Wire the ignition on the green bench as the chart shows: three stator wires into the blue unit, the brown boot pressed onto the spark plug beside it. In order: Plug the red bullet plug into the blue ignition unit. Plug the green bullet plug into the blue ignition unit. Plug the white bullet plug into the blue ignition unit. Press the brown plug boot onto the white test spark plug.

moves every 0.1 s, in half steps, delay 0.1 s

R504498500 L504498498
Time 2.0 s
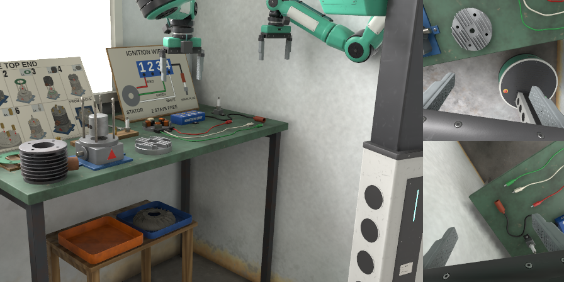C516 R564553731501600499410500457110e635533683 L478560630499600500590501544110e470496537

B500503503
B500510510
L500498498 B500520520
B499531531
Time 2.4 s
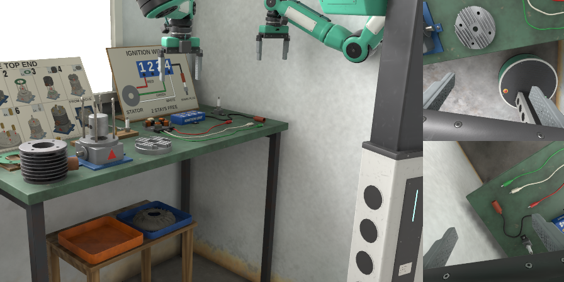C516 R557554728500600499411500454110e629533681 L474559624499600500588501547110e467496531

B498541540
B498549548
B498554554
R502498496 B497558558
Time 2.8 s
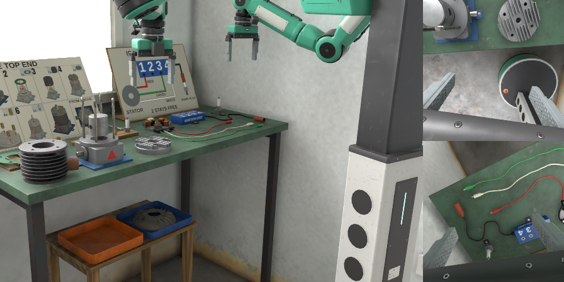C516 R520553708501600499418500442110e598533672 L451560594500600500581501558110e459496501

B496561561
B496562562
B497561561
B497558558
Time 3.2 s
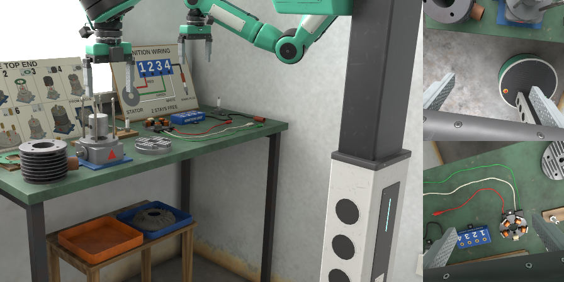C516 R477553674501600500430501429110e561533653 L430560550500600500569500572110e454496461

B497553553
B498546547
B499539539
B499529529
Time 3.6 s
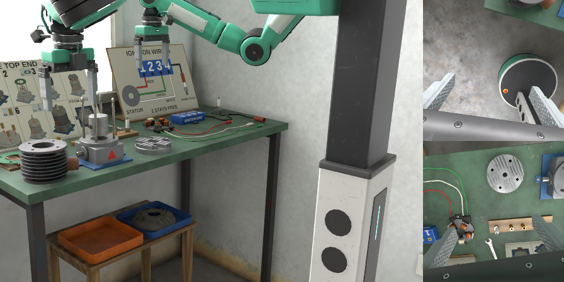C516 R448553644501600500441501420110e534533635 L419560514500600500559500581110e455496429

B499519519
B500508509
hold
hold
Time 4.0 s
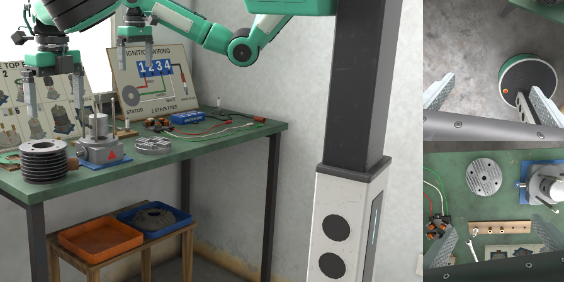C516 R442553636501600500443501418110e528533630 L418560505500600500556500583110e457496421

hold
hold
hold
hold
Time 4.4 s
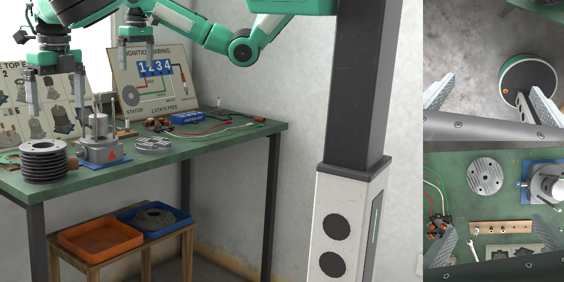C516 R442553636501600500443501418110e528533630 L418560505500600500556500583110e457496421

hold
hold
hold
hold
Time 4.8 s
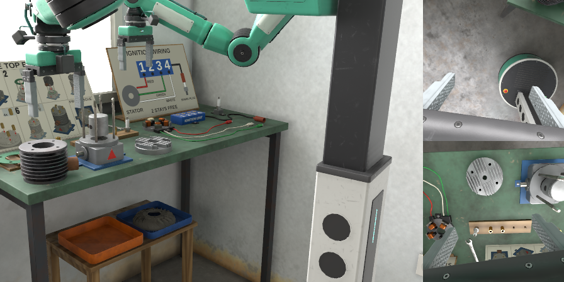C516 R442553636501600500443501418110e528533630 L418560506500600500556501583110e457496421

R502500500 L502502498
R502512498e496512500 L502512498e498518502
R504528500e496528500 L504526500e498534502
R504542502e498540500 L504540502e498548504
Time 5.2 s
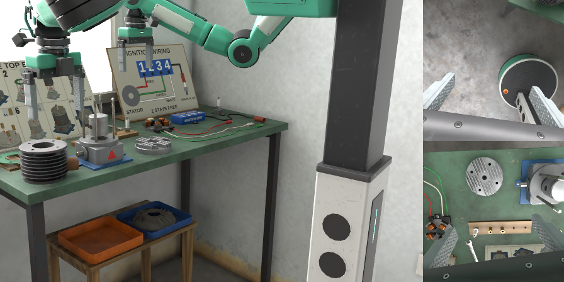C516 R442557636501600500443501418110e528536630 L418563505500600500556500583110e457499421

R502550502e500542498 L502550502e500552504
R504550502e500542498 L502550502e500550504
R504544500e498540500 L504544500e500546504
R504536500e496538500 L504536500e498542502
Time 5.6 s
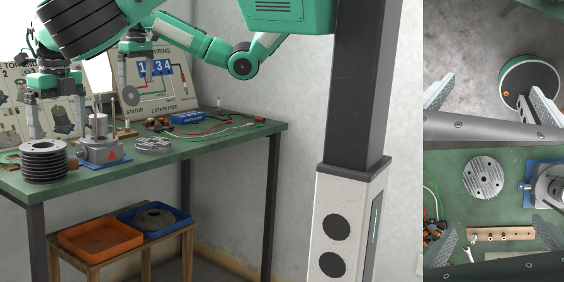C516 R442567636501600500443501418110e529545630 L418574505500600500556500583110e457509422

R504538500e496540500 L504538500e498544502
R504540502e496540500 L504540500e498548502
R502540502e496540500 L502538500e500548502
R502532502e494538501 L502530502e498542502
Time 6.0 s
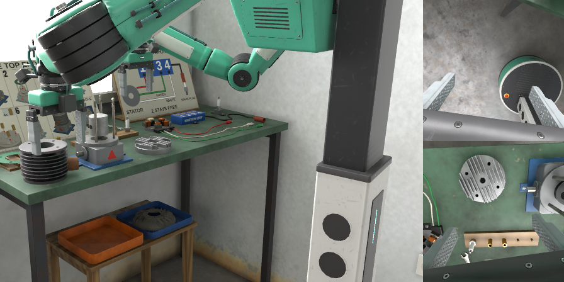C516 R442576636501600500443501418110e528554630 L418582505500600500556500583110e457518422

R502518500e494526501 L504518502e496530502
L504504500
hold
hold
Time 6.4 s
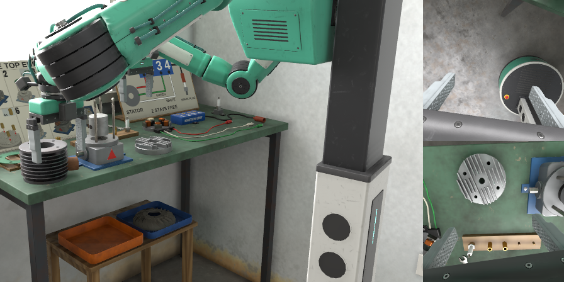C516 R442578636501600500443501418110e528558630 L418585505500600500556500583110e457521421

hold
R506500503500500500489
R520504522502506500500e514502521
R537508544506514501489e532508531
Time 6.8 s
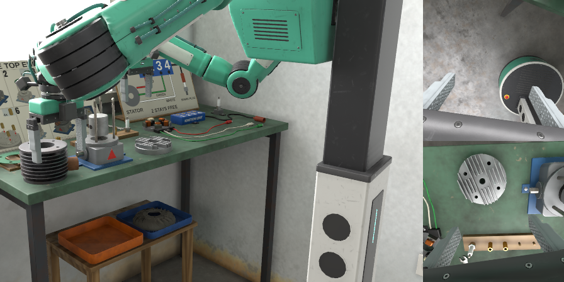C516 R443579638501600501442501419099e529558631 L418585505500600500556500583110e457521421

R554514567508520503500
R563518580510524503489
R568520585512526501500
R570520585512526501489 L502498500
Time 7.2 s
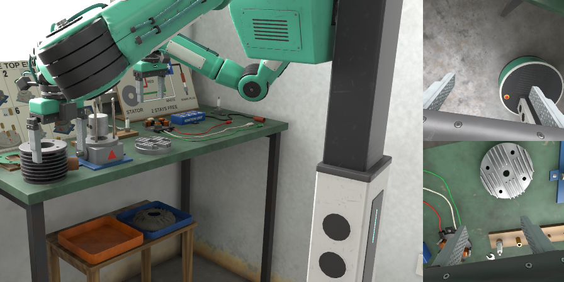C516 R455583653501600508429506430078e541562638 L418585505500600500556500583110e457521421

R570520585512528501500
R570520587514530500489
R568520585514530502500
R570522585514530502490
